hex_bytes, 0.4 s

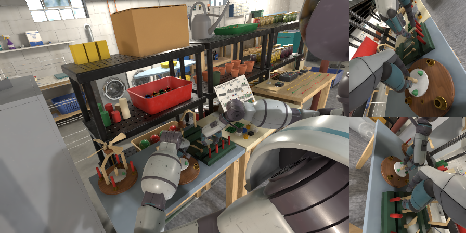R 130 640 886, -3 94 34, -100 -1 -6, 16, tips 22 33 153, 23 84 154, 8 54 93. L -50 685 836, -27 94 21, -53 4 -85, 2, tips 22 -43 153, 24 -75 155, 9 -55 79. Base. Camera 1546, -5 46 89, 99 11 0

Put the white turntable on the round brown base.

800800800800800800DD68008008008008008008008008008107FB82E800800800FFF800800800800800800800800800800800800
